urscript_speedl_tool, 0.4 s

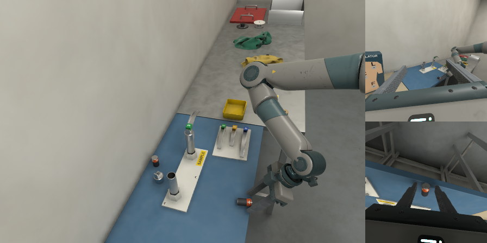R 167 811 484, -52 85 8, -16 0 -99, 58. L 156 467 -18, -43 7 90, 85 -29 43, 128. Base. Camera 835, -6 66 75, 100 9 0

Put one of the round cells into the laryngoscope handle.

speedl(in_tool([0.004, -0.001, 0.005, 0.00, 0.00, -0.01]), a=5) # right
rq_move(140) # right
speedl(in_tool([0.000, 0.000, 0.000, 0.00, 0.00, 0.00]), a=5) # left
rq_move(0) # left
set_base([0.000, 0.000, 0.000])
